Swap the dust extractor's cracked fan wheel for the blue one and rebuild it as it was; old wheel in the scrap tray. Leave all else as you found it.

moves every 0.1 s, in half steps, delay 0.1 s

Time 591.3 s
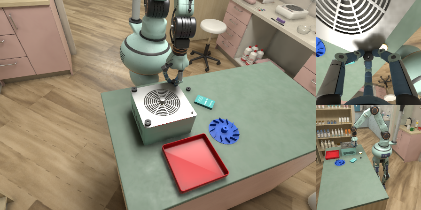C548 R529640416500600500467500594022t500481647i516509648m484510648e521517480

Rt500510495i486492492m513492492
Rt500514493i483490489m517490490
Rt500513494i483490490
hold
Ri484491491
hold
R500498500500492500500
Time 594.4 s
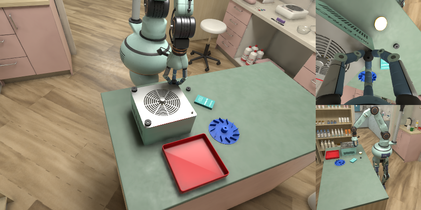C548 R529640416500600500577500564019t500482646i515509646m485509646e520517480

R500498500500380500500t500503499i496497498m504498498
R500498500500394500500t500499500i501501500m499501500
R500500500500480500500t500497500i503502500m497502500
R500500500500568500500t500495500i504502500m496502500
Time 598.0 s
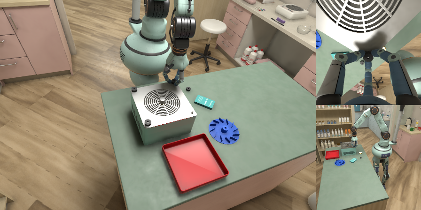C548 R529640416500600500428500569019t500483646i515508646m484509646e520517479

R501498501500380500500i484492491
R501498501500380500500
R500498503500378500500
R499498501500380500500
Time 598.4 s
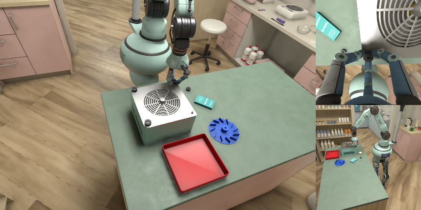C548 R529640416500600500400500498019t500483646i515508646m484509646e520517480

R499498501500380500500
R499498501500378500500
R499498501500380500500
R499498501500380500500
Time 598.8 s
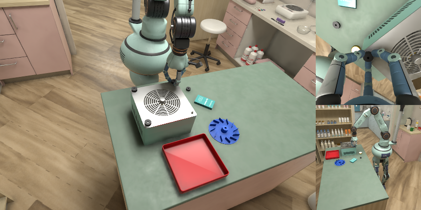C548 R529640416500600500439500421019t500483646i515508646m484509646e520517480

R499498501500378500500
R499498501500380500500
R497498500500380500500
R497498500500380500500
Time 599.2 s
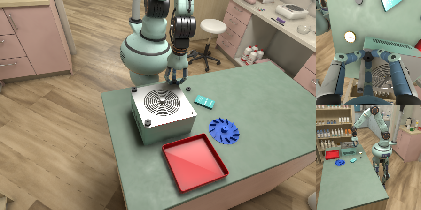C548 R529640416500600500524500403019t500483646i515508646m484509646e520517480

R499498499500378500500
R499498499500380500500
R499498499499380501500
R499498499499378501500
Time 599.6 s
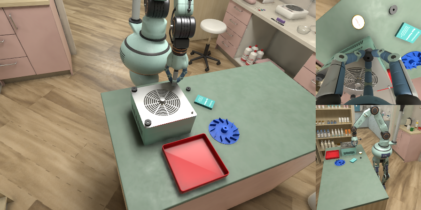C548 R529640416500600500591500458019t500483646i515508646m484509646e520517480

R499498499500380500500
R499498499500382500500
R501498499500380500500
R501498499500380500500
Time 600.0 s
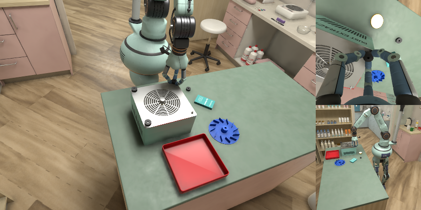C548 R529639416500600500590500544019t500483646i515508646m484509646e520517480

R500498500500378500500t500509496i488494494m513493494
R500498500500380500500t500503499i496498498m504498498
R501498499500396500500t500499500i501501500m499501500
R500498500500478500500t500497500i503502500m497502500
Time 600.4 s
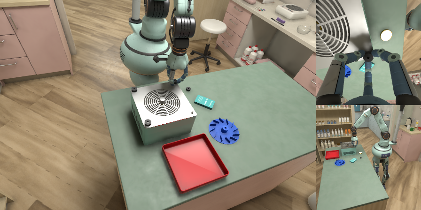C548 R529639416500600500525499597021t500482646i516509647m483509647e520517480

R501500501499568501500t500495500i504502500m496502500
R501500501499612501500
R500500500500620500500t500498500i503502500m498501500
R500500500500620500500t500499500m499501500
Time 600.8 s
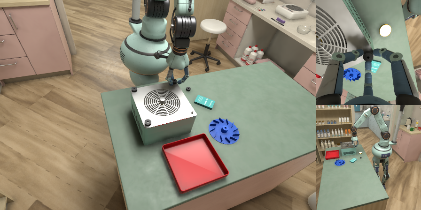C548 R529639416500600500579500561030t500477646i520511646m480511647e520517480

R500500500500622500500t500499500m499501500
R500500500500620500500
R500500500500620500500
R500502500500620500500t500499500
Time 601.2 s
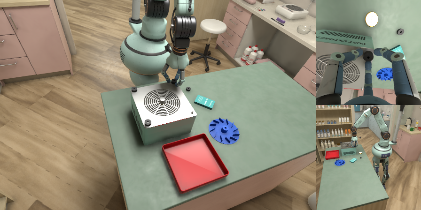C548 R529639416500600500594500465032t500476646i521512646m479512647e520517480

R500500500499620499500
R500500500499620499500
R500500500500622500500
R500500500500620500500
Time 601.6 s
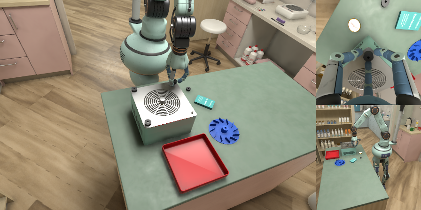C548 R529639416500600500541500409033t500475646i521512646m479512647e520517480

R500500500500620500500
R500500500500618500500
R500500500500622500500
R500500500499620499500
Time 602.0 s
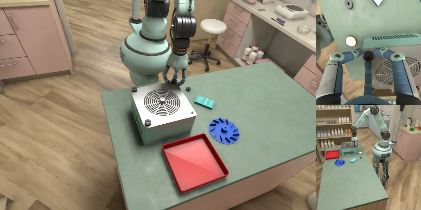C548 R529639416500600500455500411033t500475646i521512646m479512647e521517480

R500500500499620499500
R500500500500620500500
R500500500500620500500
R500500500500622500500
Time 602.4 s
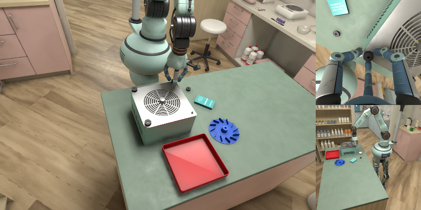C548 R529639416500600500402500480033t500475646i521512646m479512647e520517480

R500500500500620500500
R500500500500618500500
R500500500500622500500t500504500i496498500m504498500
R500500500500622500500
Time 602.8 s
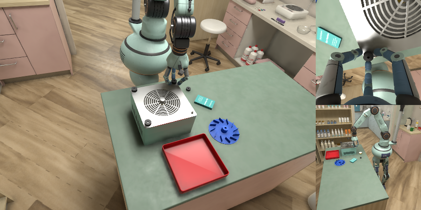C548 R529639416500600500423500564032t500476646i521511646m479512647e520517480

R500500500500612500500t500504500i496498500m504498500
R500500500500570500500t500504500i496498500m505498500
R500500500500526500500t500504500i496498500m504498500
Rt500504500i499500500m505497500
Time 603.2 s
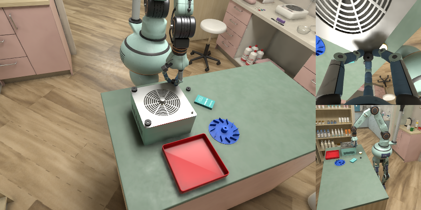C548 R529639416500600500467500594023t500481647i517509647m484510647e520517480

Rt500502499i496498498m504497498
R500500500500490500500t500507496i489494494m510494494
R500500500500450500500t500511494i484491491m514491491
R500500500500406500500t500508496i488493494m511493494
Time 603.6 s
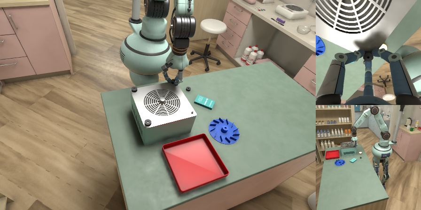C548 R529639416500600500453500588020t500482646i516509646m485509646e520517480

R500498500500384500500t500509497i488493494m512493494
R500498500500382500500t500510496i487492493m514493493
R500500500500382500500t500511495i485491492m515492492
R500500500500380500500t500512494i485490491m516492491
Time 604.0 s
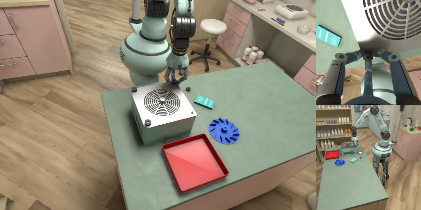C548 R529639416500600500402500521020t500482646i515509646m485509646e520517480

R500498500500378500500m516491491
R500498500500378500500
R500498500500380500500
R500498500500382500500
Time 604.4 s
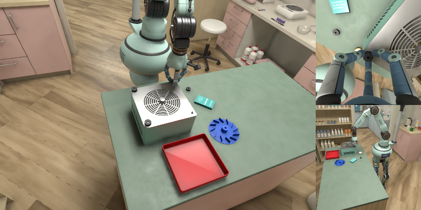C548 R529639416500600500423500436019t500482646i515509646m485509646e520517480

R500500500500380500500
R499498501500380500500
R499498501500382500500
R500500500500380500500
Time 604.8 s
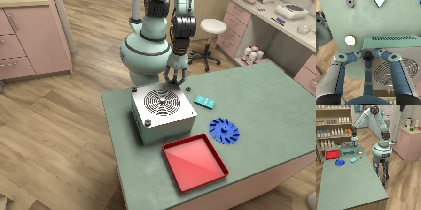C548 R529639416500600500502500400019t500482646i515509646m485509646e520517480

R500498500500380500500
R499498501501380501500
R499498501501378501500
R500498500500378500500
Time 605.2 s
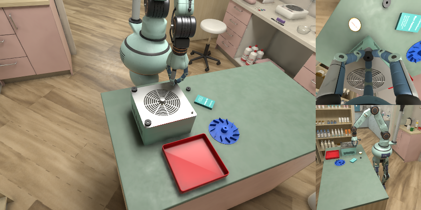C548 R529639416500600500586500448019t500482646i515509646m485509646e520517480

R500498500500380500500
R500498500500380500500
R500498500500382500500
R500498500500380500500
